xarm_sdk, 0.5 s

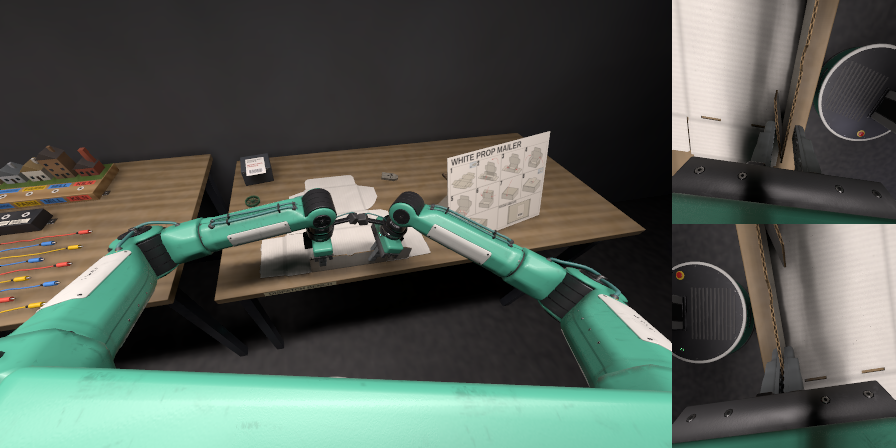R 530 -96 46, -6 30 -95, 98 20 1, 2. L 502 55 72, 0 1 -100, -98 -20 0, 22. Base. Camera 133 2 662, 65 2 -76, 3 -100 0
right.set_servo_cartesian([530.2, -95.8, 46.1, 179.7, -17.8, 101.6])
right.set_gripper_position(19)
left.set_servo_cartesian([502.3, 55.4, 71.6, -179.8, 0.5, -78.4])
left.set_gripper_position(173)
base.move(0.0, 0.0, 0.0)

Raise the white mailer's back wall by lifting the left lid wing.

right.set_servo_cartesian([529.9, -94.6, 44.1, 180.0, -18.1, 101.5])
right.set_gripper_position(2)
left.set_servo_cartesian([540.3, 116.5, 120.5, -195.5, -5.5, -61.3])
left.set_gripper_position(436)
base.move(0.2, 0.0, 0.0)
